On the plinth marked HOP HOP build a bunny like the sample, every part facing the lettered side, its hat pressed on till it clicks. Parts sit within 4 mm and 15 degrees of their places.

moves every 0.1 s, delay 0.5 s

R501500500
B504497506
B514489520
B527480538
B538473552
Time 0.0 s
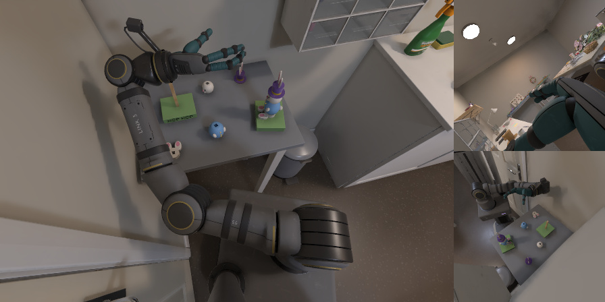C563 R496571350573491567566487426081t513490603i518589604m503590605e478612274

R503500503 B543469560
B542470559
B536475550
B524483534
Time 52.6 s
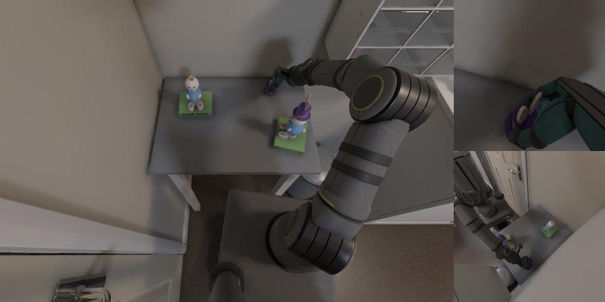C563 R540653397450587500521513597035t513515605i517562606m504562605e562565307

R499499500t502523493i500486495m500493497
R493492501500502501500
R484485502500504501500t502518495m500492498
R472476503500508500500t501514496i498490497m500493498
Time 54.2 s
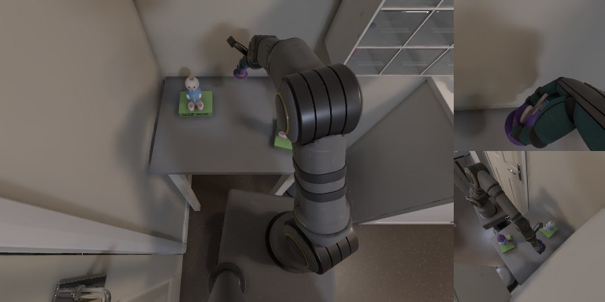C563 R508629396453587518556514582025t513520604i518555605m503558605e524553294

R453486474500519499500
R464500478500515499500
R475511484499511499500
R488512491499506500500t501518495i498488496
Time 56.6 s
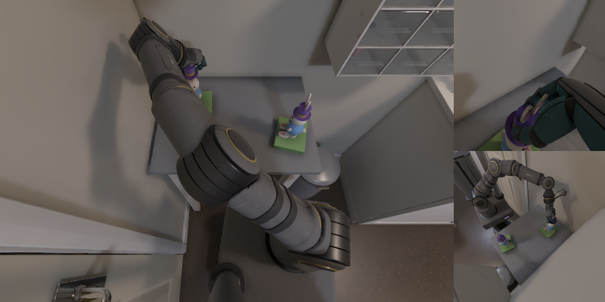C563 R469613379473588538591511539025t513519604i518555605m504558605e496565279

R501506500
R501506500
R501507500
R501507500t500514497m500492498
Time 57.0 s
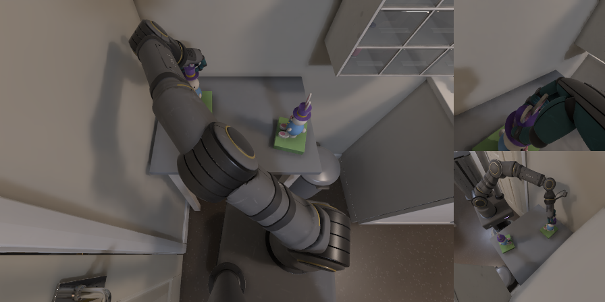C563 R469615379475591534590508543025t513519604i518555605m504558605e496566281

R501507500t500503500i500499500m500497500
R500508500t499499501
R500509500t498501500i500499500
R500511500t498503499i500497499m500497500
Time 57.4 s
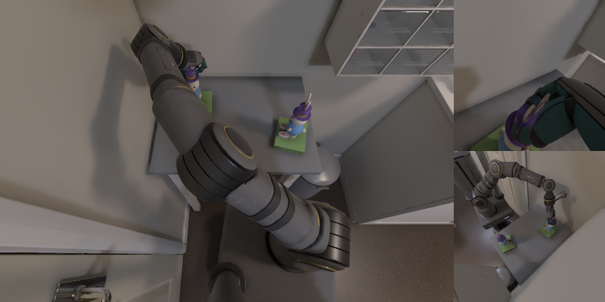C563 R469617379475591534590508543022t513521604i517553605m504558605e495566281

R500511501t498505499i500496499
R499511501t498506498i500496498m500496499
Rt497507497i500495498m500496499
hold
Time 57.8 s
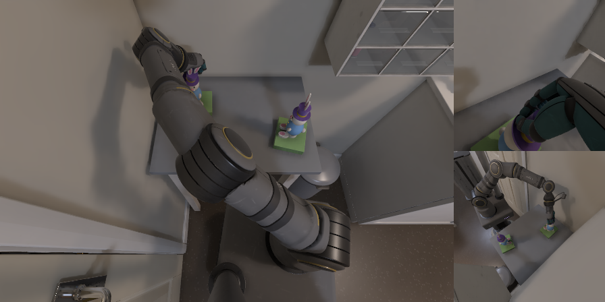C563 R469618380475591534590508544004t516533601i517546603m504553604e495567281

Rt497508498i500493498m500493499
Ri500494498
hold
R498509501t497509497i500493497m500493499
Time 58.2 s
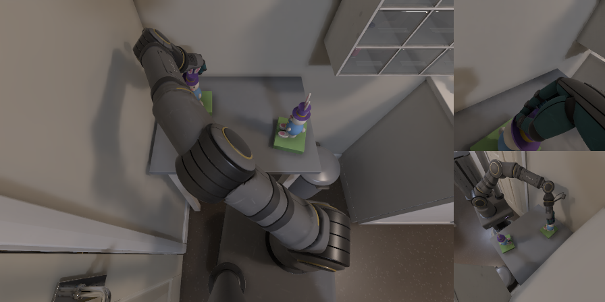C563 R469619380475591534590508544001t518535601i517544603m504552603e494567281

R498508501
R498506501
R498505501
hold
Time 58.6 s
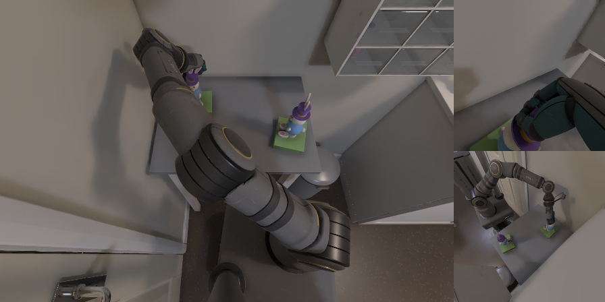C563 R469619380475591534590508544000t518536600i517544603m504552604e494567281

Rt497509497i498491497m500492498
hold
hold
R498505500t497510496i500490496m500491497
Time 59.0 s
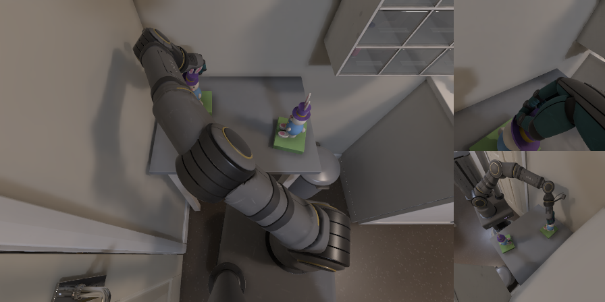C563 R470619380475591534590508543000t518536600i518544603m504551604e494567281

Ri500491496m500492497
R498504501502501501500t496499501i501502500m500501500
R497503502505502502500t495479505i501523504m500514502
R498502503507503503500t495461504i501533502m500527501
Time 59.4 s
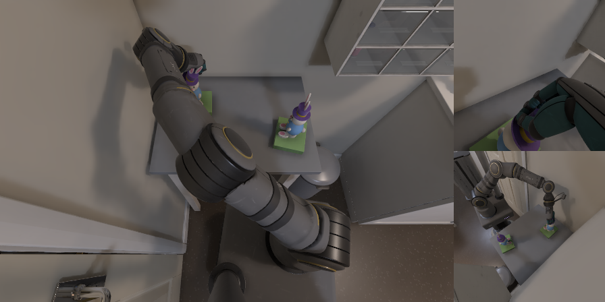C563 R470618380475591534590508543000t518536601i517544604m504551605e494567281

R499502504508504504500t496458503i501533500m500531500
R499502504509504504500t498463497i500523497m500527498
R501497504510505504500t500485497i500511498m500512498
R501496503509504503500t500497499i500503499m500502499
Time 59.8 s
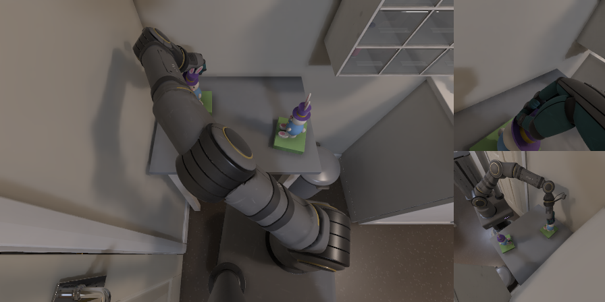C563 R470618380475591535590508543000t517537601i517544604m503551605e494566281

R501497503508504503500t500502501m500498501
R501498502505502502500
hold
Rt500501500
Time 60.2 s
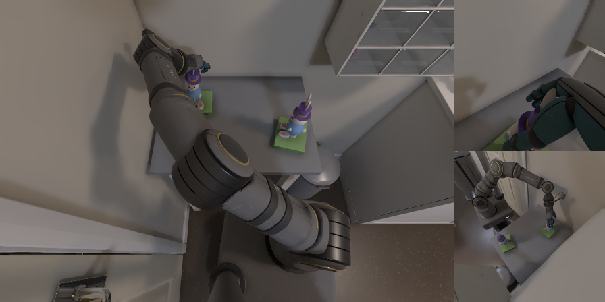C563 R469618381473586544591508540072t513497605i518581606m503582606e494567278

hold
hold
R502500499499498499500
R502501498498495497500
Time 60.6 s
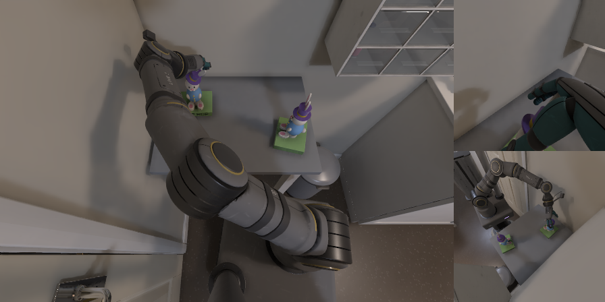C563 R469617382472580553593508537078t513494604i518584605m503584605e492568275

R502502496496491495500
R502502496494488493500
R503502495493486492500
R503502494493486491500
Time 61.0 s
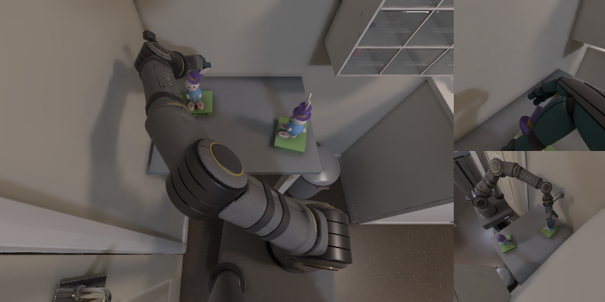C563 R469617382472580554593507537076t513495604i518584605m503584606e492568275

R503502494493486492500
R503502494493487492500
R503502496494488493500
R503501497496491495500
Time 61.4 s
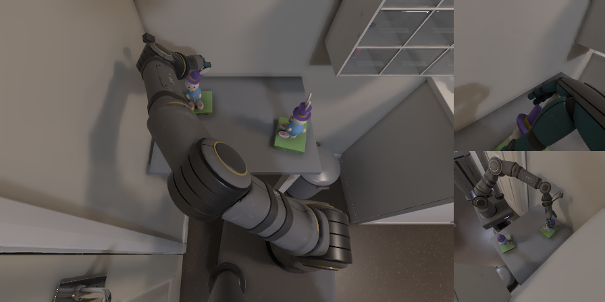C563 R469618381472583548589504545077t513495604i518584605m503584606e493566275

R502501498
R502499499499498499500
hold
hold
